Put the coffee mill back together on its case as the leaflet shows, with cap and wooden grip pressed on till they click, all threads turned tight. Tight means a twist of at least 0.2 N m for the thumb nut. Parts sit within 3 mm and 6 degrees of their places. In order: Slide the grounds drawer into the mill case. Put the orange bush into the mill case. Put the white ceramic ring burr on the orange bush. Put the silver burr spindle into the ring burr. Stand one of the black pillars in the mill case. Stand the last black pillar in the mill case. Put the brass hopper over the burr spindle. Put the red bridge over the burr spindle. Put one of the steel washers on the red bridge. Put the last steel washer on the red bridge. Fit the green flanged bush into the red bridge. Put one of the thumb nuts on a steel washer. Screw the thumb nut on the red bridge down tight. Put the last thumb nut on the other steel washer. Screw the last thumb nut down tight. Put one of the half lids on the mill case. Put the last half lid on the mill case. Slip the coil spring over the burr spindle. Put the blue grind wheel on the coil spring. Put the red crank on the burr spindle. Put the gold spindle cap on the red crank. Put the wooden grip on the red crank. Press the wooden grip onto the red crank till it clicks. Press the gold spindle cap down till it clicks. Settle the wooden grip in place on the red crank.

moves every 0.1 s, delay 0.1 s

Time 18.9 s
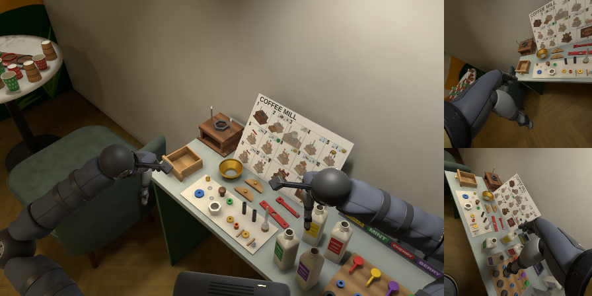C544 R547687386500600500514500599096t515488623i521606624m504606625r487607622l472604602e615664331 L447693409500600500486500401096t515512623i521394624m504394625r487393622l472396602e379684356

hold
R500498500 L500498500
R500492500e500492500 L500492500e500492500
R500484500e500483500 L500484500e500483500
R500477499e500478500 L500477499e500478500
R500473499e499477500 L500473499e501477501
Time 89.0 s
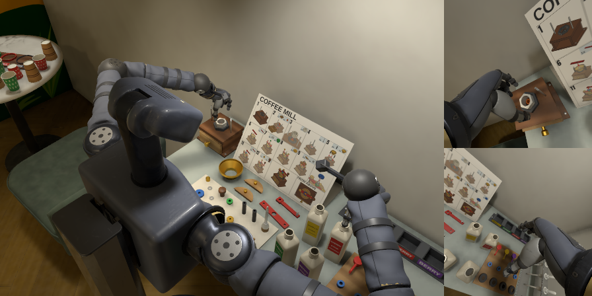C544 R583701393500600500570500571096t515488623i521606624m504606625r487607622l472604602e567670296 L495742547500600500436500423047t515496625i515412625m506456574r490460566l479461560e407668505

L515484454499520500500t500489499i500513500e495491498
L517488450499522500500t500489500i500512500e500491499
L517490449500522500500t500490500i500512500
L516492448500522500500t500491500i500510500
L516494448499522500500t500491500i500505500
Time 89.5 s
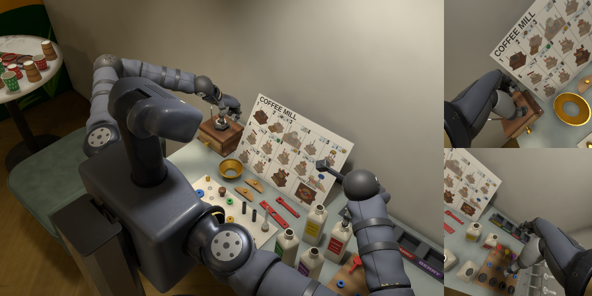C544 R583701393500600500570500571096t515488623i521606624m504606625r487607622l472604602e567670296 L503735522500600501413500452023t515480625i515429626m506456574r490460566l479461560e404664504

L516496449499522500500t500498499i500504499e513494501
L517497449499521500500t501487497i502516496m500500498r500499498l500499498
L517497449500522500500t500499500i500501500m501500500r500499500l500499500
L516498448500522500500t501488497i501510497m500500499r500500499l500500499
L516498449499522500500t499503502i498493502m500500501r500500501l500500501e524496501
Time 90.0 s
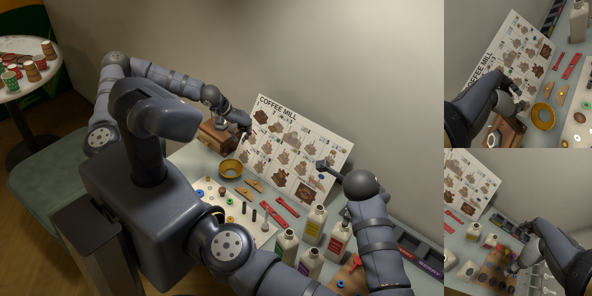C544 R583701393500600500570500571096t515488623i521606624m504606625r487607622l472604602e567670296 L512733494500600501400500490007t515470623i516440624m506456573r490459565l479460559e411661505

L517498449499522500500t500496499i500503499m499500500r500500499l500501500e528495500
L517499449500522500500t500505502i499493502m500500501r500500501l500500501e531497499
L517500448500522500500t500503501e533499498
L517501448499522500500e536499496
L516502449499521500500
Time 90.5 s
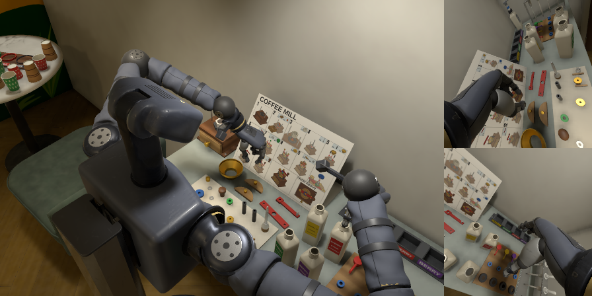C544 R583701393500600500570500571096t515488623i521606624m504606625r487607622l472604602e567671296 L522732466500600501405500531010t515471624i515436625m506456574r490460566l478461560e427660505

L516503449500521500500
L516504451500521500500
L514507456499519500500
L512509462499516499500e532510489
L508512473500512499500
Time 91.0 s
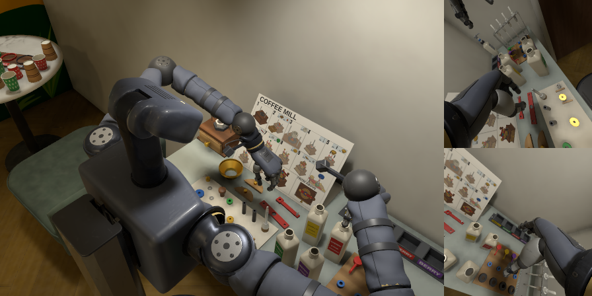C544 R584701393500600500570500571096t515488623i521606624m504606625r487607622l472604602e567671296 L530735441499600500423499564011t515472625i515436625m506456574r490460566l478461560e448663501

L505514483500508500500
L502515491
L501513498
L500507500
hold
